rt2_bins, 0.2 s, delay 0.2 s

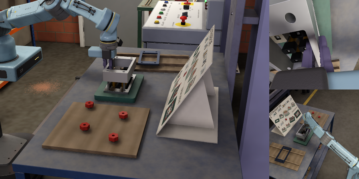R 700 -294 92, 0 0 -100, -100 1 0, 8. Base. Camera 1025 -1549 615, -16 89 -43, 98 18 0

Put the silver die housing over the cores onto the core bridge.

0 128 128 115 128 127 128 255 128 128 128
